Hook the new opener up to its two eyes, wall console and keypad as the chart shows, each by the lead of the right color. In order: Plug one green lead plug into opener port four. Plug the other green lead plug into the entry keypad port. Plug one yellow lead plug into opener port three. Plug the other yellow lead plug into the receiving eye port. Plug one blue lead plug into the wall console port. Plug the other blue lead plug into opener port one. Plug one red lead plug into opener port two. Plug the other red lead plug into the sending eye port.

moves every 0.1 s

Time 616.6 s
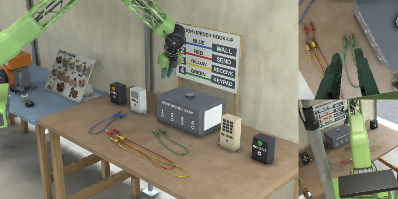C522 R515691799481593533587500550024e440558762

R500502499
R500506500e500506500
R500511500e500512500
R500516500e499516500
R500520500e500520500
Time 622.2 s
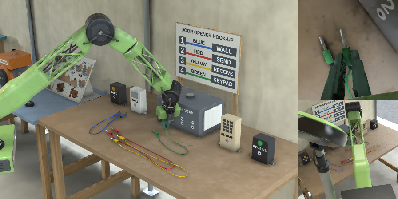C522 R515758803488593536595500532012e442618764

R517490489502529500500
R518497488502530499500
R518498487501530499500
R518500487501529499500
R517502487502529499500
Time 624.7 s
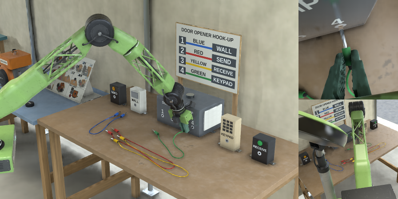C522 R541758787526593526571500429012e444618758

R504500504
R504500504
R504500504
R504500504
R504500504
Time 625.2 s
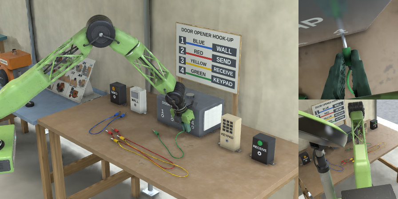C522 R544758789526593526571500429012e444620760

R504500504
R505500504
R505500505
R505500505
R505500505
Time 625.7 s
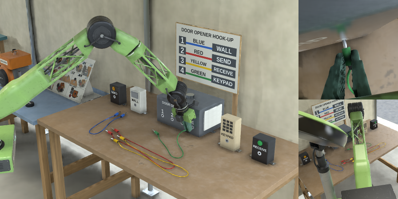C522 R545758791526593526571500429012e445621761

R505500505
R506500506
R508500507
R508500507
R506500506
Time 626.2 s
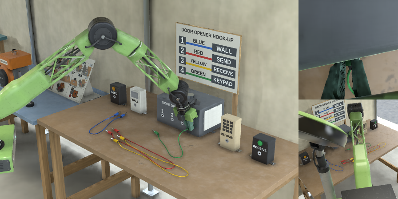C522 R547758793525593525571500429012e446623762

hold
R504500504
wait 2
R503500502
R501500501
R500500500
R499500500
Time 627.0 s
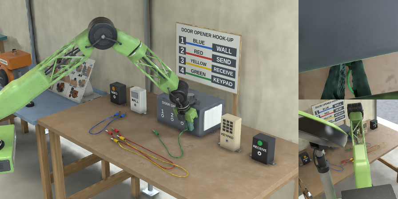C522 R547758793526593525571500429012e446623762

hold
R499500500
hold
hold
R499500499500500500512
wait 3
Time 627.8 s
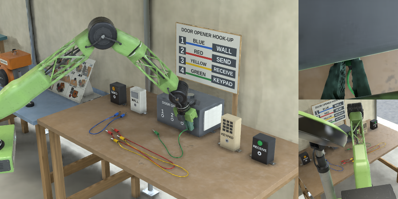C522 R547758793526593526571500429013e446622762

hold
R499500500
hold
hold
R497495497
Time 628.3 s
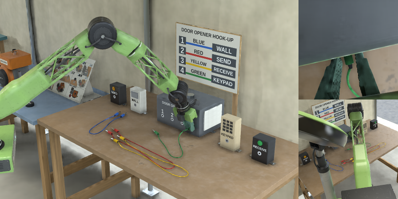C522 R547758793526593526571500429024e446622762

R491486493500499500500
R483480490500492500500
R476480489500482500500
R471486490500474500500
R470491495501471500500
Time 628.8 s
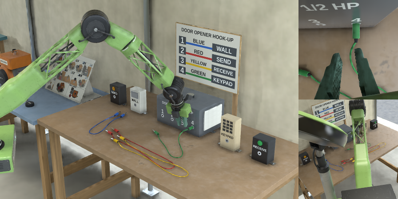C522 R536750788518593532588499452024e440613756

R470497501501470501500
R472499504500469501500
R472499506500469500500
R472500508500470500500
R472501509500470501500
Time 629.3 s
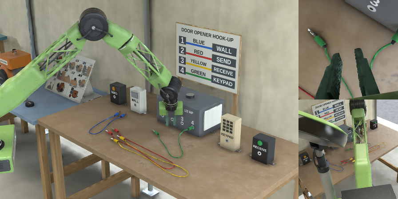C522 R520749790498593537600499506024e438611755

R471501510500469501500
R470501510500472501500
R470501511500477501500
R477501508500483501500
R489501504
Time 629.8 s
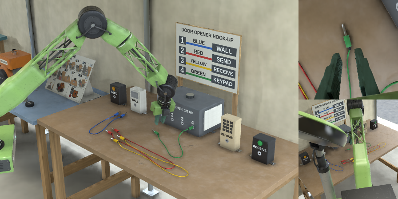C522 R506750795483593533588500547024e436610760

R497500501500498500500
hold
hold
hold
R499509504
R497518508500499500500
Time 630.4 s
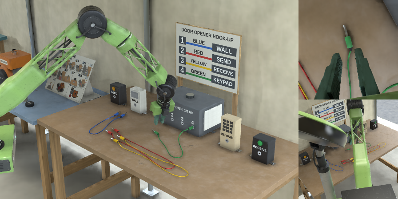C522 R506750795483593533588500547024e437610760

R496526510
R495527509500498500500
R496527507
R497524505
R498517503
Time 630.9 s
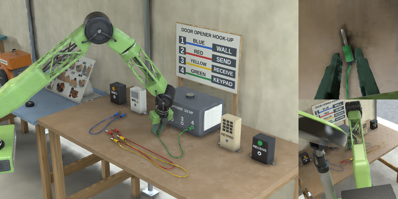C522 R504765800481593532587500549024e442618764

R499511502
R500506501
R500502500
R500502500500500500476
hold
